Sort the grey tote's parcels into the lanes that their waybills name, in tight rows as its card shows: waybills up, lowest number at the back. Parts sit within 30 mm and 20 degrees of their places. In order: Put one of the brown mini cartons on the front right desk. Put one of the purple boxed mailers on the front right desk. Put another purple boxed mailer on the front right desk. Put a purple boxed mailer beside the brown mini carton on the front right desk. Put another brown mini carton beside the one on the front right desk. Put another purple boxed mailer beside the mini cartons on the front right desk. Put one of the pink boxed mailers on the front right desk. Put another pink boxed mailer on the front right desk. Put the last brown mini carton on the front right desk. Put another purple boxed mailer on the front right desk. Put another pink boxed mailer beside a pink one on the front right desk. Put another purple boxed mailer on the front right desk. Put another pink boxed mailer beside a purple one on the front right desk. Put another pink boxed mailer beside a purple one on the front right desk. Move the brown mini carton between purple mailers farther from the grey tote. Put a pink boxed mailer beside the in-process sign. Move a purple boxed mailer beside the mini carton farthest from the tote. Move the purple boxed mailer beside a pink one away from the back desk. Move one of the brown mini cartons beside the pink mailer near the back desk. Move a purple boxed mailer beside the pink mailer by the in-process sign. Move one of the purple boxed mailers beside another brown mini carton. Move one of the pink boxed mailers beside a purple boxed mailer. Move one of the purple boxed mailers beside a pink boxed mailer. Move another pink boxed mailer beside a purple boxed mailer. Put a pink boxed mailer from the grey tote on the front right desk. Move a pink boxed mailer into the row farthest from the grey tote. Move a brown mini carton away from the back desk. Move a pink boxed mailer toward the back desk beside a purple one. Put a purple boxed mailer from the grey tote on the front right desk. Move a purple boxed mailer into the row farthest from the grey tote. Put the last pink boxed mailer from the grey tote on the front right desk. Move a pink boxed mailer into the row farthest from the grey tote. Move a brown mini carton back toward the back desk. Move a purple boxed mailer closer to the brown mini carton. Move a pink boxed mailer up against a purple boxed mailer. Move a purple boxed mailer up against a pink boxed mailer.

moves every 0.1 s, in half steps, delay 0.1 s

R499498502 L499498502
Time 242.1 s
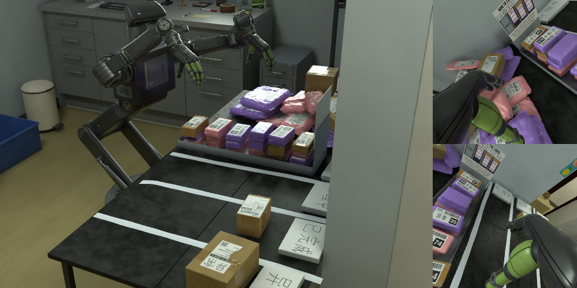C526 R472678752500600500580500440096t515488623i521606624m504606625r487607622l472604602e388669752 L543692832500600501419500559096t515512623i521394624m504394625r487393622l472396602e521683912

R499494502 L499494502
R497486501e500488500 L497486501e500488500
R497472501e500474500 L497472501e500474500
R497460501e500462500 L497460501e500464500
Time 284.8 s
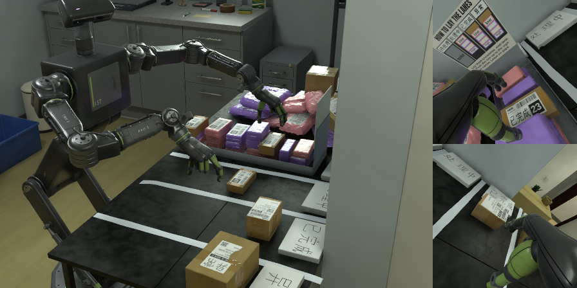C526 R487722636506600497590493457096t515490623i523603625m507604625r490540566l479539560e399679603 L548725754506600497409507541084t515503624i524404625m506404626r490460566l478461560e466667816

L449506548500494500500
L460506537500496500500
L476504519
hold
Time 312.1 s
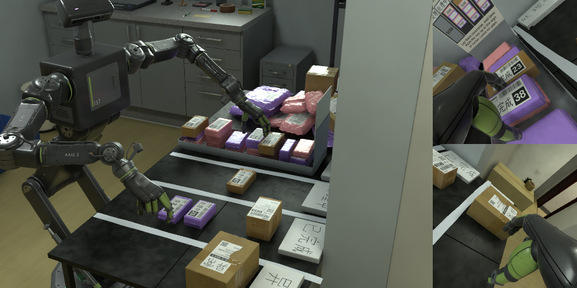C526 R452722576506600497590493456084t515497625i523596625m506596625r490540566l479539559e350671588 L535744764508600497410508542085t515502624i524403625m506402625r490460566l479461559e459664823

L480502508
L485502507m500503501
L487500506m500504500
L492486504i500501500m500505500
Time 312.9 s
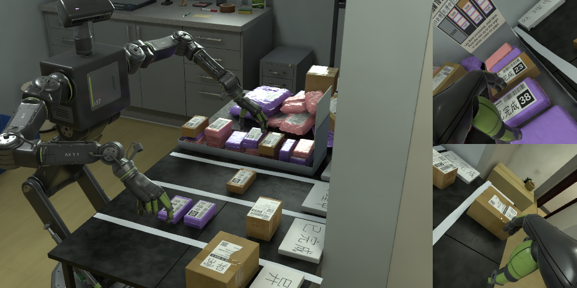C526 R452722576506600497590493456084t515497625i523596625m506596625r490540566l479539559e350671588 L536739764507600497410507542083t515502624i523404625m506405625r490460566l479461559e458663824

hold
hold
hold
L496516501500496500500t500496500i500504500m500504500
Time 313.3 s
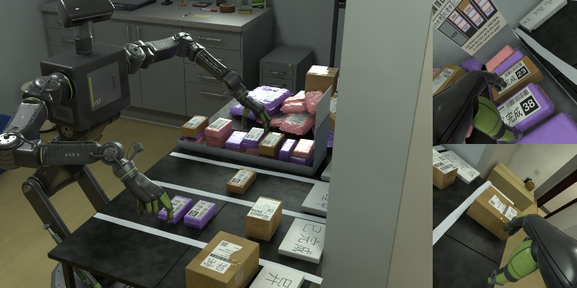C526 R452722576506600497590493456084t515497625i523596625m506596625r490540566l479539559e350671588 L536739764507600497409507542083t515502624i523404625m506404625r490460566l479461559e459663823

L494536500500492500500t500491501i500504501
L494546498500492500500t500496500i500503500
L496540499500494500500t500491501i500505501m500505500r500500499l500500499
L493534502501496503500t501482499i500509500m500509499r500500497l500500497
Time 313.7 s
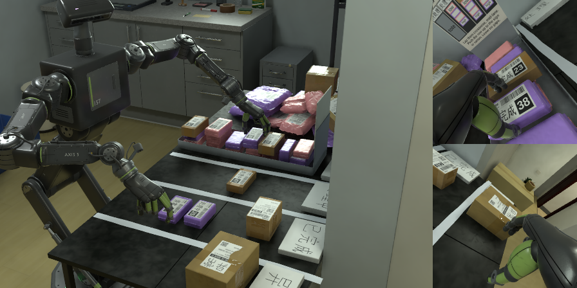C526 R452721576506600497590493456084t515497625i523596625m506596625r490540566l479539559e350671588 L536744763509600496408510537072t515496625i523408625m506409625r490460566l478461559e460665822

Lt500502500i501500500m500499500r500500501l500500501
Lt500508499m500497500r500500501l501500501
Lt500512499m500495500r500500502
Lt500505499m500498500
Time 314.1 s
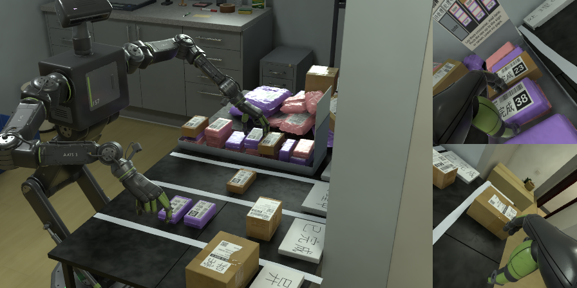C526 R451721576506600497590493456084t515497625i523596625m506596625r490540566l479539559e350671588 L536744763510599495408512536074t515497624i524407625m506409625r490460566l479461559e460666822

hold
L495512502i500501501
L495484502m500501500
L498460499i500503501
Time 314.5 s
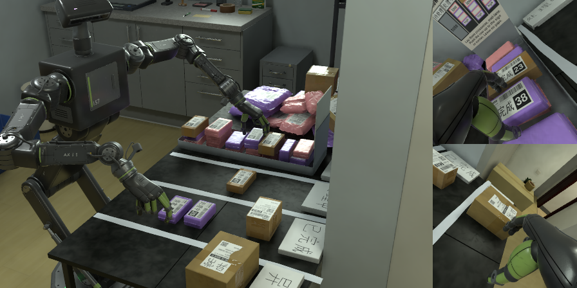C526 R452722576506600497590493456084t515497625i523596625m506596625r490540566l479539559e350671588 L536742763508600496407508536076t515498624i524407625m506408625r490460566l479461559e459665823

L500444500
L496458501
L496478501
hold
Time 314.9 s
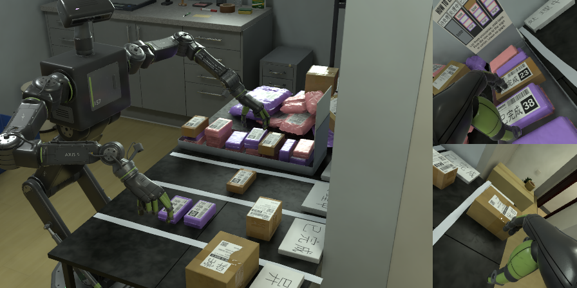C526 R452721576506600497590493456084t515497625i523596625m506596625r490540566l479539559e350671588 L535736764507600497407507537075t515498624i524408626m506408625r490460566l479461559e458662824

hold
hold
hold
hold
hold
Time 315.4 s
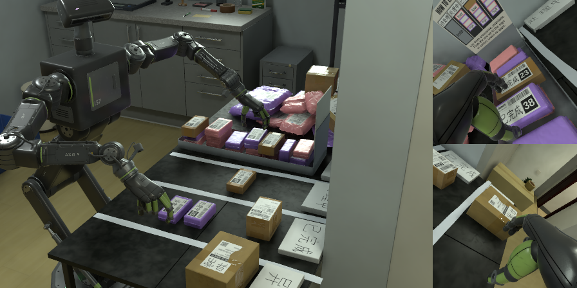C526 R452722576506600497590493456084t515497625i523596625m506596625r490540566l479539559e350671588 L536736764506600497407507537075t515498624i524408626m506408625r490460566l479461559e458663824

hold
L500520500500498500500
L501540498500496500500
L499544497
L498532499
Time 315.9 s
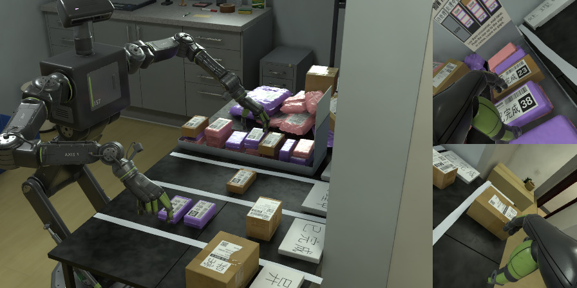C526 R452722576506600497590493456084t515497625i523596625m506596625r490540566l479539559e350671588 L536742763506600497407507535075t515498624i524409626m506408625r490460566l479461559e460665822

L497518501
L495506502
L493502502
L490500503
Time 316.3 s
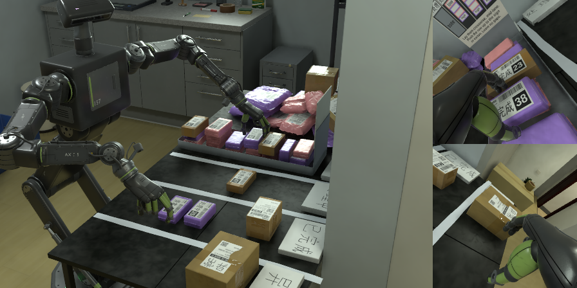C526 R452722576506600497590493456084t515497625i523596625m506596625r490540566l479539559e350671588 L535745764506600497407507535075t515498624i524408626m506408625r490460566l479461559e460666822

L490498503
L490498503
L493498502
L495494502
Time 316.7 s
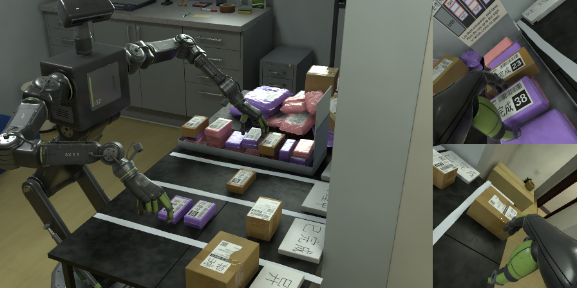C526 R452722576506600497590493456084t515497625i523596625m506596625r490540566l479539559e350671588 L534745764506600497407507535075t515498624i524408626m506408625r490460566l479461559e459665823

L496482501
L500470500
L510466497
L515470493
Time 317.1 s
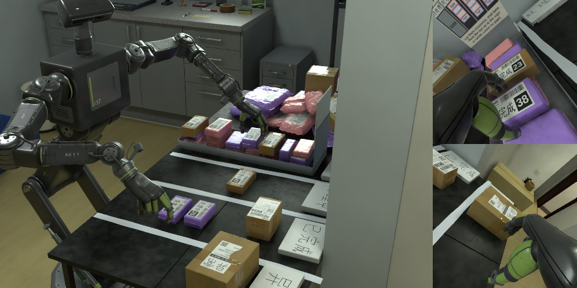C526 R452722576506600497590493456084t515497625i523596625m506596625r490540566l479539559e350671588 L535741764506600497407507535075t515498624i524409626m506408625r490460566l479461559e458664823

L511482493
hold
L499496502
hold
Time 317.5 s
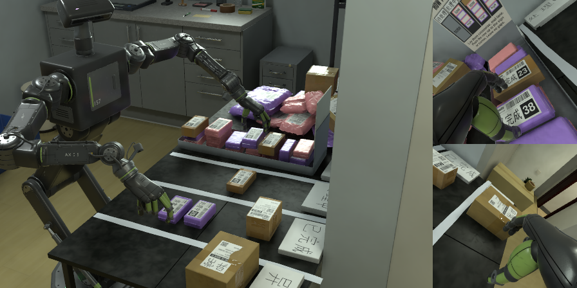C526 R452722576506600497590493456084t515497625i523596625m506596625r490540566l479539559e350671588 L536739763506600497407507535075t515498624i524409626m506408625r490460566l479461559e459664823

hold
L498512499
L501524498
L501528498
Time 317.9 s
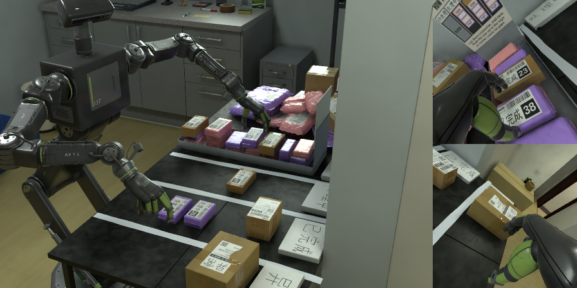C526 R452722576506600497590493456084t515497625i523596625m506596625r490540566l479539559e350671588 L536741763506600497407507535075t515498624i524409626m506408625r490460566l479461559e460665822

L500524500
L498516499
L500512500t500497501
L503512499502500501500
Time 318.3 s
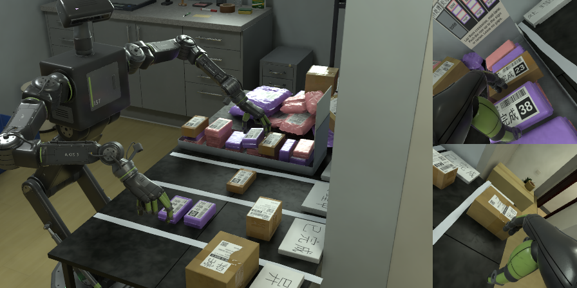C526 R452721576506600497590493456084t515497625i523596625m506596625r490540566l479539559e350671588 L537743763507600497407508535077t515501624i524409626m506408625r490460566l479461559e460666822

L505512498t501496501
L507512498t501494501
L509512499t501493501i500498499
L507512498t501492501
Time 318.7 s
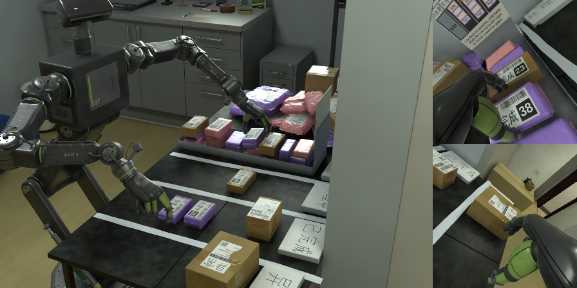C526 R452722576506600497590493456084t515497625i523596625m506596625r490540566l479539559e350671588 L538743763508600497407508535078t514502624i524410626m506408625r490460566l479461559e461667821

L505510498t501492501i500497499
L503496499t501491501
L500484500t502490501
L490472503
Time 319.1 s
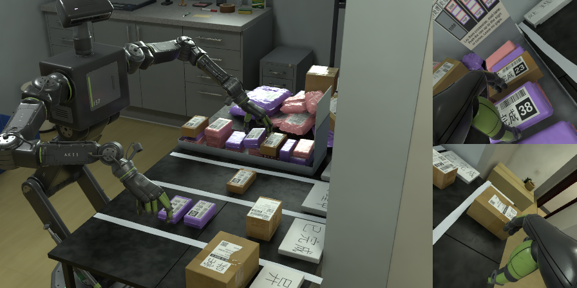C526 R452722576506600497590493456084t515497625i523596625m506596625r490540566l479539559e350671588 L539742762506600498407507535073t515496625i524407625m506409625r490460566l479461559e461667821

L481470506i500501501
L483478507t499503500
Lt499505499
Lt499505499
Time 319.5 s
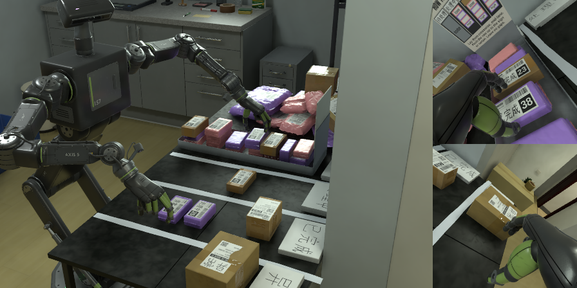C526 R452721576506600497590493456084t515497625i523596625m506596625r490540566l479539559e350671588 L536738763507600498407507535071t515495625i524408626m506409625r490460566l479461559e459664823

hold
hold
Lt500501500
L501508498
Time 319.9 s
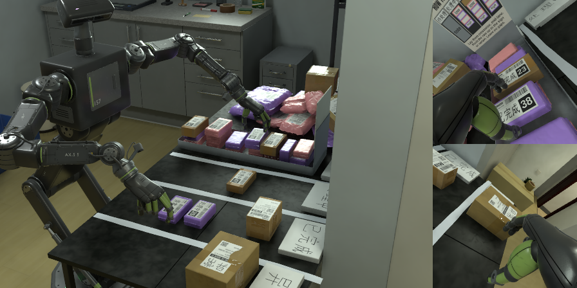C526 R452722576506600497590493456084t515497625i523596625m506596625r490540566l479539559e350671588 L536739763507600498407507535074t515498624i524408626m506409625r490460566l479461559e459664823

L505526498
L508540496
L505544498
L500532500
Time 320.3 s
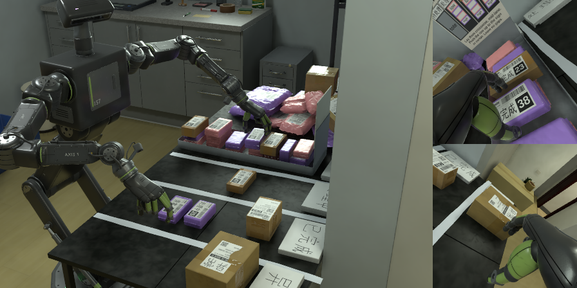C526 R452722576506600497590493456084t515497625i523596625m506596625r490540566l479539559e350671588 L538745763507600498407507535075t515498624i524409626m506409625r490460566l479461559e461668821

L496514501
hold
L497506501m500499501
hold
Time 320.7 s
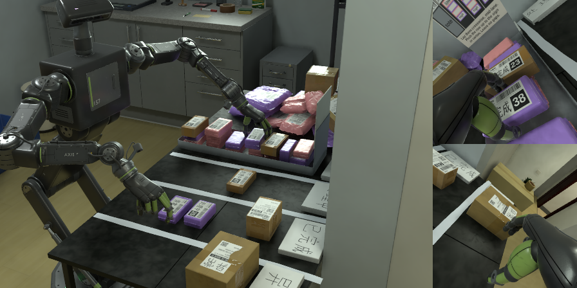C526 R452722576506600497590493456084t515497625i523596625m506596625r490540566l479539559e350671588 L538747763508600497407509535075t515498624i524409626m506408625r490460566l479461559e462668820

Lt500494501i500504500m500505501
Lt500494500m500505500
Li500504500
Lt500497500i500504500m500505500
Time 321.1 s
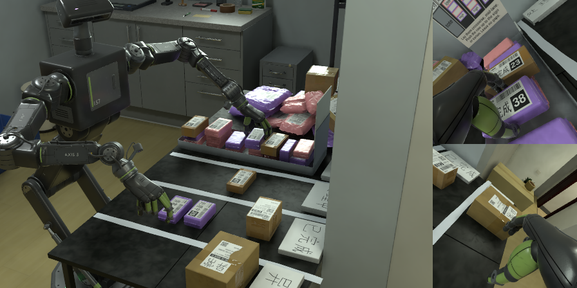C526 R452722576506600497590493456084t515497625i523596625m506596625r490540566l479539559e350671588 L538748763507600498407508535066t515493624i524412626m506413625r490460566l479461559e462669820

Lt500501500i500504500m501500500
Lt500499500i500499500
Lt501486499i499504500m500505499r500500499l500500499
Lt501473497i499511500m499512498r500500497l500500497
Lt502465494i499517499m499517497
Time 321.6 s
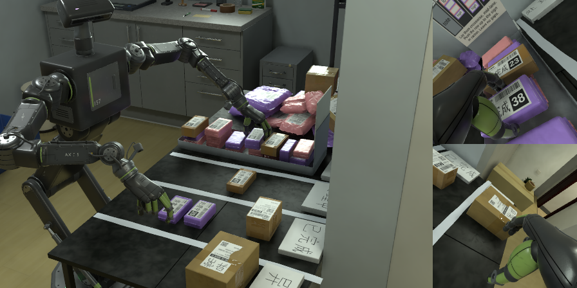C526 R452722576506600497590493456084t515497625i523596625m506596625r490540566l479539559e350671588 L538748763507600498407507535062t515491624i524413626m506413625r490460565l479461558e462669820

Lt502467494r500500497
Lt502466493i499518498m500519496r500500497l501499498
Ll501499498
L498480499r500500497l500499498
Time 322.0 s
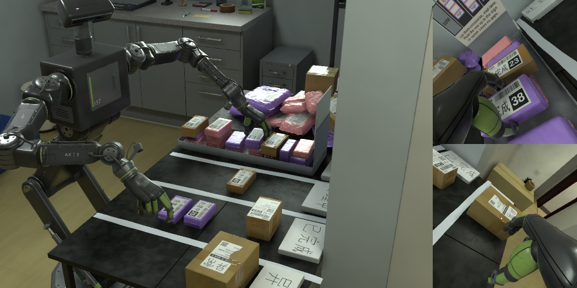C526 R452722576506600497590493456084t515497625i523596625m506596625r490540566l479539559e350671588 L538748763507600498407507535061t515490624i524414625m506414625r490460561l479460555e462669820

L498452499
L496424492r500499497l500500498
L491408478
L483422450500502500500m499518497r500499498l500499498
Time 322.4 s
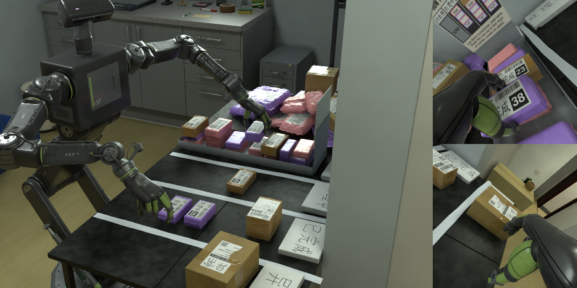C526 R452722576506600497590493456084t515497625i523596625m506596625r490540566l479539559e350671588 L537732759507600498407507535061t515490624i524415625m507414625r490459558l479459553e460664822

L474456417
L471484395500504500500r499499499l500499498
L468496390500504500500
L468502391500504500500e546532446
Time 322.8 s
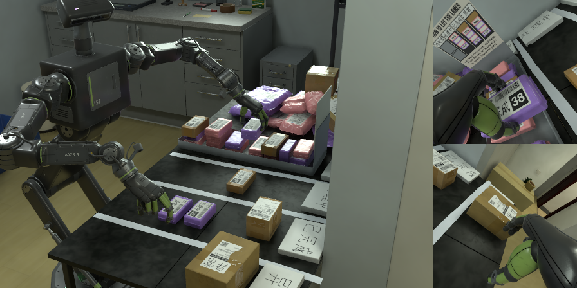C526 R452722576506600497590493456084t515497625i523596625m506596625r490540566l479539559e350671588 L531729737507600498408507538061t515490624i524415625m506414625r490458557l478458551e466670816

L467510393500504500500r500499499
L467518393498506499500
L468532398
L471540401500504500500
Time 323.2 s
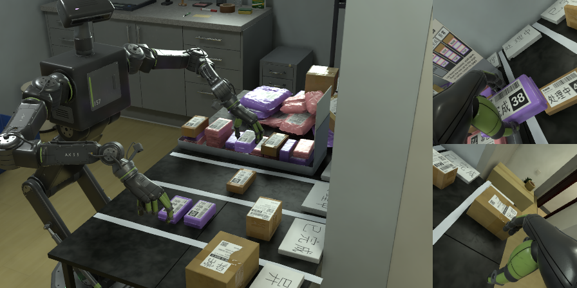C526 R452722576506600497590493456084t515497625i523596625m506596625r490540566l479539559e350671588 L525734717507600497409507540061t515491624i524415625m506414625r490458556l478458551e475678802

L470546403500504500500
L471544412500504500500
L477538426
L483524450500502500500
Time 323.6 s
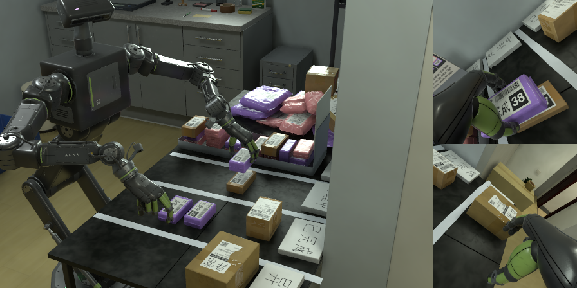C526 R452722576506600497590493456084t515497625i523596625m506596625r490540566l479539559e350671588 L520743698506600497410507543061t515491624i524415625m506415625r490458556l478458551e480689786

L491510478
hold
hold
hold
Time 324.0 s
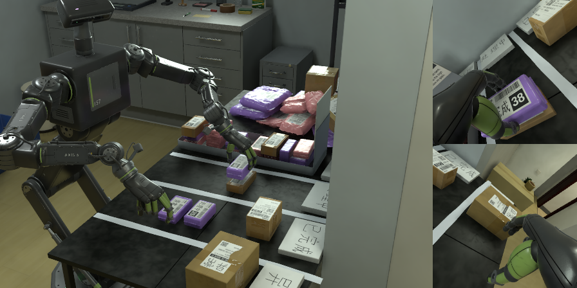C526 R452722576506600497590493456084t515497625i523596625m506596625r490540566l479539559e350671588 L519745695506600497410507543061t515491624i524415625m506415625r490458556l478458551e480690783

hold
L501498503
hold
hold
hold
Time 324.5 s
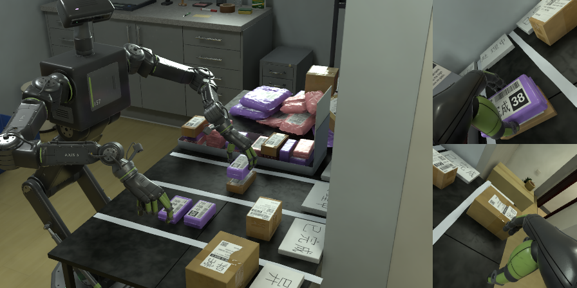C526 R452722576506600497590493456084t515497625i523596625m506596625r490540566l479539559e350671588 L519745695506600497410507543061t515491624i524415625m506415625r490458556l478458551e480690783

L499516504e500500500
L499534504
L497540503
L495534502500502500500
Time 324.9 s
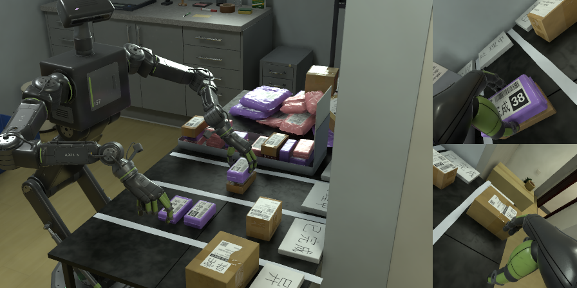C526 R452722576506600497590493456084t515497625i523596625m506596625r490540566l479539559e350671588 L519751695506600498410507543061t515491624i524415625m506415625r490458556l478458551e479692783

L497518501
hold
hold
hold
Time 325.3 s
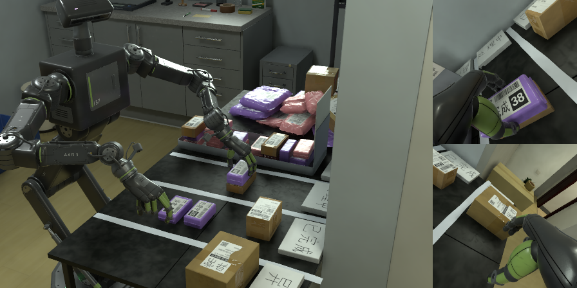C526 R452722576506600497590493456084t515497625i523596625m506596625r490540566l479539559e350671588 L519752695507600497410507544061t515491624i523415625m506415625r490458556l478458551e479692783

L497506503t502473496i499512499m500513498r500499500
L497500503t501491500i500504500m500504500r500499500
Lt500501500i500499500m500499500r500501500
L499496504t500503500i500497500m500497500r500501500
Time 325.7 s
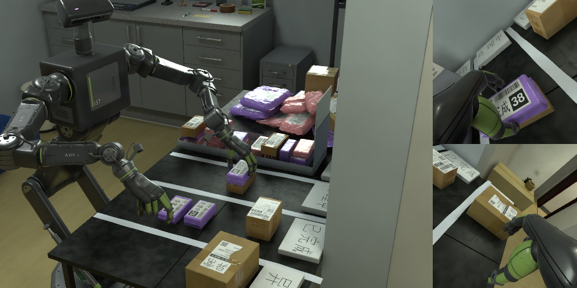C526 R452722576506600497590493456084t515497625i523596625m506596625r490540566l479539559e350671588 L519751695506600497410507544063t515493624i523414625m506414625r490457556l478458551e479692783

L502474511t500504500i500495500m500495500
L510448520t500514499i500490500m500486500r500501504l500502504
L526434541t500511500i500491500m500490500l500501503
L540438562498498499500t500506500i500495500m500496500r500501507l501502506
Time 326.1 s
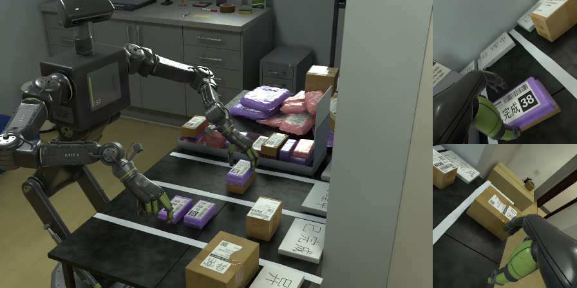C526 R452722576506600497590493456084t515497625i523596625m506596625r490540566l479539559e350671588 L522743700506600497410507544085t515504624i524404625m506402625r490459559l478460553e480688787

L551454579t500499500l500501503e491456558
L555472585i500501500r500501504l500500502e488460553
L558484588r500500502l500500502e486466546
L560492589500498500500r500500502l501501503
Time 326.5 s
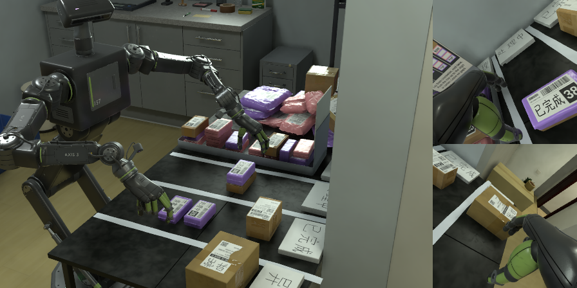C526 R452722576506600497590493456084t515497625i523596625m506596625r490540566l479539559e350671588 L534736717506600497410507543084t515503624i523404625m506404625r490460564l478460557e477679799

L560496589
L560500590l500500502
L558502590
L555506585500498500500
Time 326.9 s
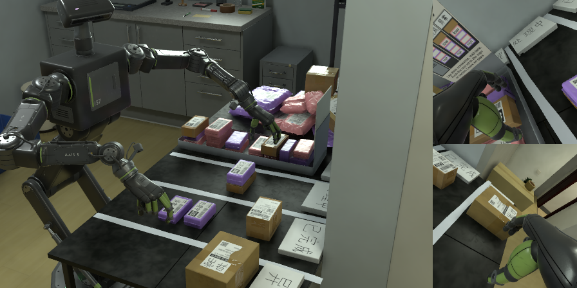C526 R452722576506600497590493456084t515497625i523596625m506596625r490540566l479539559e350671588 L547737736506600497410507542084t515503624i523404625m506404625r490460566l478461560e473675806

L549506574
L537506557
L520502534
hold
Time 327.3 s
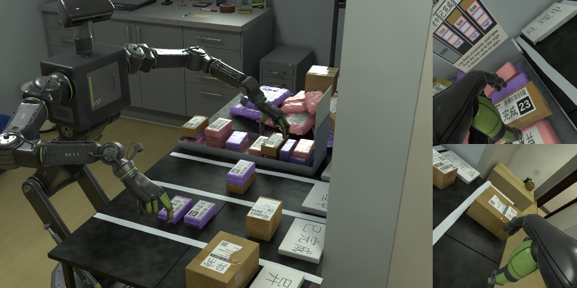C526 R452722576506600497590493456084t515497625i523596625m506596625r490540566l479539559e350671588 L555738749506600497409507542084t515503624i523404625m506404625r490460566l478461560e472674808

hold
hold
hold
hold
L496498499
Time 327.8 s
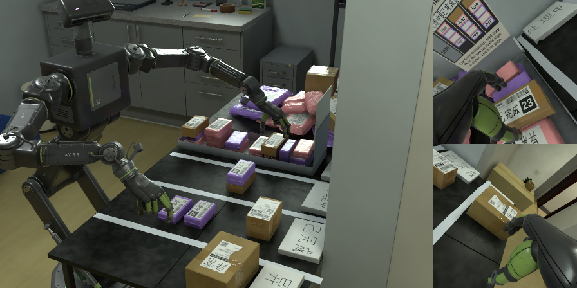C526 R452722576506600497590493456084t515497625i523596625m506596625r490540566l479539559e350671588 L555738749506600497409507542084t515503624i523404625m506404625r490460566l478461560e472674808

hold
hold
hold
L492506504500506500500
L487516506500510500500
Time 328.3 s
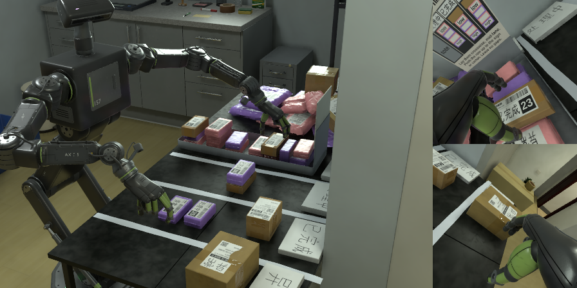C526 R452722576506600497590493456084t515497625i523596625m506596625r490540566l479539559e350671588 L554739749506600497410507543084t515503624i523404625m506404625r490460566l478461560e472674808

L489524507501508498500
L492526504
L493518502
L490506503
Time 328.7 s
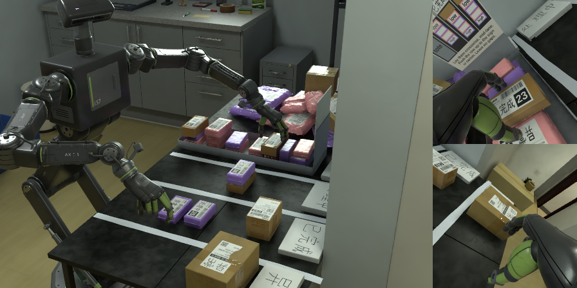C526 R452722576506600497590493456084t515497625i523596625m506596625r490540566l479539559e350671588 L553744750507600497412508546084t515503624i523404625m506404625r490460566l478461560e471676809

L483504507
L475502510m501501500
L472502514m501503500
L474502514m501504500
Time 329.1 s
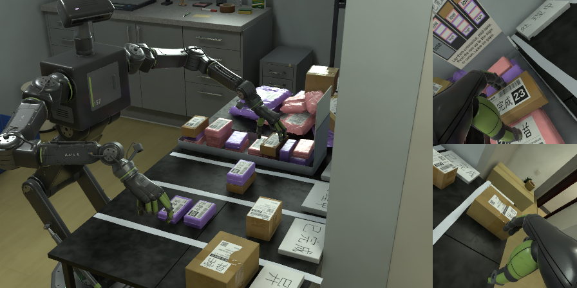C526 R452722576506600497590493456084t515497625i523596625m506596625r490540566l479539559e350671588 L550744751507600497412508546085t515503624i524404625m506402625r490460566l478461560e469674812

L482502511
L487498506
L492484504
L500470500
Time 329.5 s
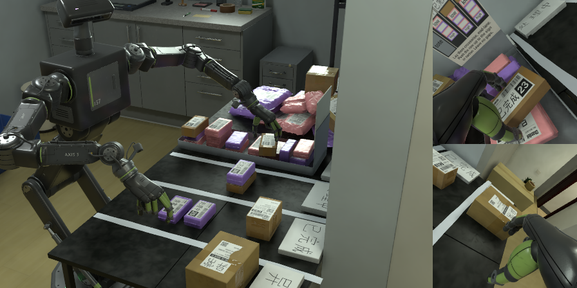C526 R452722576506600497590493456084t515497625i523596625m506596625r490540566l479539559e350671588 L547743753507600497412507546084t515503624i524404625m507404625r490460566l478461560e467673814

L514466490
L525476483m499499500
L517486487
hold
